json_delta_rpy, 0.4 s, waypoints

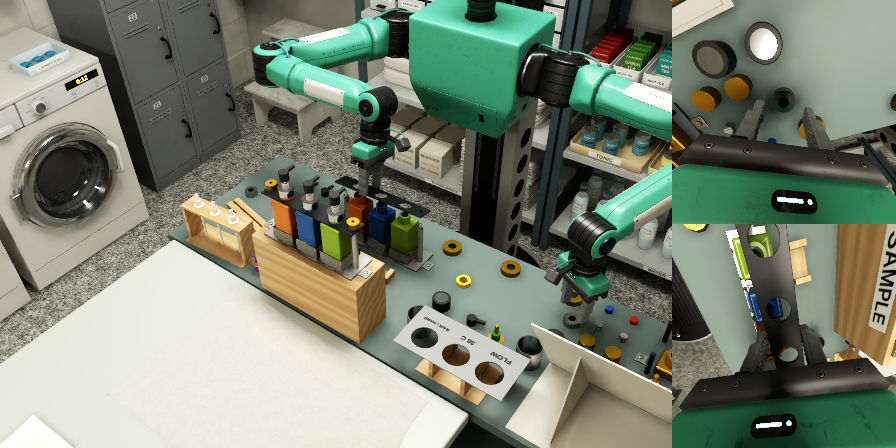R 541 6 179, 22 2 -98, 98 2 22, 43. L 497 521 49, 1 0 -100, -50 -87 0, 52. Base. Camera 1535 810 1162, -56 -52 -65, -64 77 -7

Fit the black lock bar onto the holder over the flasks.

{"right": {"position": {"x": -14.1, "y": -6.2, "z": -24.4}, "rotation": {"roll": -0.5, "pitch": -1.2, "yaw": -0.7}, "grip": 0.33}, "left": {"position": {"x": 0.9, "y": 0.9, "z": -1.2}, "rotation": {"roll": 0.0, "pitch": 0.1, "yaw": 0.0}}}
